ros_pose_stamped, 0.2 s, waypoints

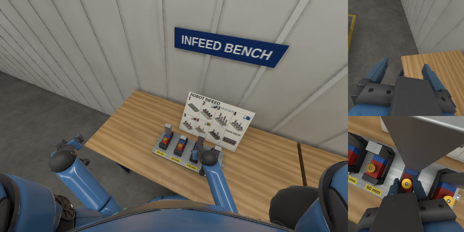R 405 -150 85, 49 6 -87, 11 -99 0, 35. L 392 508 265, 59 55 -60, 71 -70 5, 94. Base. Camera 105 -2 851, 61 -2 -80, -3 -100 0
right_pose: {position: {x: 0.4049, y: -0.1504, z: 0.0853}, orientation: {x: -0.965, y: -0.054, z: -0.256, w: 0.016}}
right_gripper: {position: 0.0351}
left_pose: {position: {x: 0.3924, y: 0.5075, z: 0.2648}, orientation: {x: -0.820, y: -0.355, z: -0.422, w: 0.151}}
left_gripper: {position: 0.0940}
base: {forward: 0.0000, left: 0.0000, turn_left: 0.000}

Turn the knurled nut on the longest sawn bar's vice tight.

right_pose: {position: {x: 0.4046, y: -0.1503, z: 0.0850}, orientation: {x: -0.941, y: -0.220, z: -0.249, w: 0.060}}
left_pose: {position: {x: 0.3925, y: 0.5073, z: 0.2649}, orientation: {x: -0.820, y: -0.355, z: -0.422, w: 0.151}}
base: {forward: 0.0000, left: -0.0001, turn_left: 0.000}
